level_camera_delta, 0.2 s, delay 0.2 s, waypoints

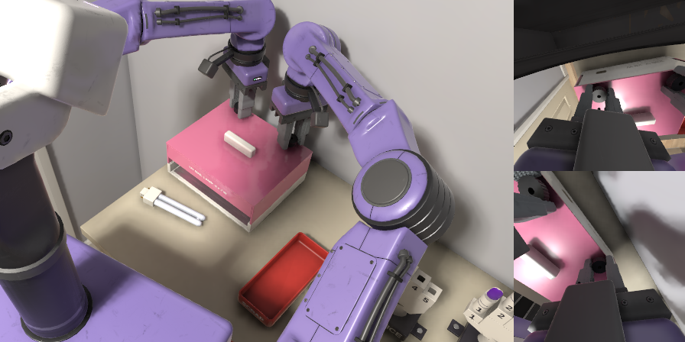R 138 642 646, 0 100 0, 90 0 43, 26. L 37 643 728, 1 100 0, 49 0 -87, 26. Base. Camera 749, 8 75 65, 99 -11 0

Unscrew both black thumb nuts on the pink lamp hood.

R500500500500372500492 L500499500499371500492 B501500500
